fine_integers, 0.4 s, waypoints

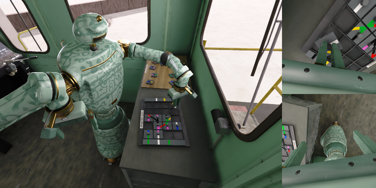R 363 -340 251, 0 1 -100, -64 -77 0, 110. L 569 118 79, -1 0 -100, -54 -84 0, 11. Base. Camera 707 -410 662, -43 58 -69, 83 56 -5
36343,-34021,25062,-29481,10660,90,11000,56946,11758,7902,-30149,8800,217,1090,0,0,0

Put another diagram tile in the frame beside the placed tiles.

36318,-34033,25060,-29467,10652,96,11000,59663,6445,5725,-31274,3994,74,0,7,16,1
